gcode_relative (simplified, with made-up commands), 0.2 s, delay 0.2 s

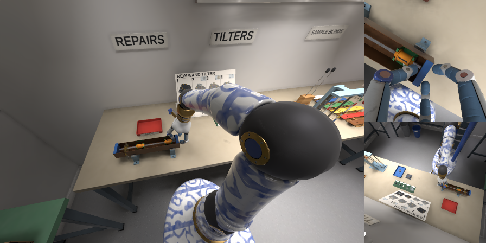R 395 80 950, 7 17 -98, -1 -99 -17, 31, tips 0 -24 147, 20 12 147, -20 12 147. Base. Head -11 46. Camera 19 135 1460, 68 -14 -72, -20 -98 0

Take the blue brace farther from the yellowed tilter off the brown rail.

G91 G1 X0.0 Y0.0 Z0.0 A0.0 B0.0 C0.0 S27.9
M100 (thumb) 0.0 3.1 0.0
M100 (index) -1.6 -1.0 -0.5
M100 (middle) 1.6 -1.0 -0.5
